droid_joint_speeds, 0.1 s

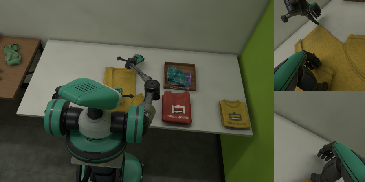R joints 85 17 -96 53 30 -55 83, 750 -154 828, 26 -9 -96, 90 -34 28, 50, tips 15 14 124, 21 79 125, 4 80 125, -13 80 122, -28 82 109. L joints 65 16 -85 114 22 -100 91, 404 -64 826, 0 0 -100, -100 -5 0, 50, tips 15 -14 124, 21 -79 125, 4 -79 125, -13 -80 121, -27 -82 109. Torso joints 229. Base. Camera -513 -232 2262, 57 3 -82, 9 -100 2

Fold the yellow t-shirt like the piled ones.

[0.00, -0.09, 0.02, -0.19, 0.05, 0.09, -0.12, 0.48, 0.000, 0.000, 0.000, 0.000, 0.000, 0.000, 0.000, 0.000, 0.000, 0.000, 0.000, 0.000, 0.000, 0.000, 0.000, 0.00, -0.36, 0.02, -0.33, -0.02, -0.07, 0.02, 0.48, 0.000, 0.000, 0.000, 0.000, 0.000, 0.000, 0.000, 0.000, 0.000, 0.000, 0.000, 0.000, 0.000, 0.000, 0.000, 0.000, 0.000, 0.000, 0.00]
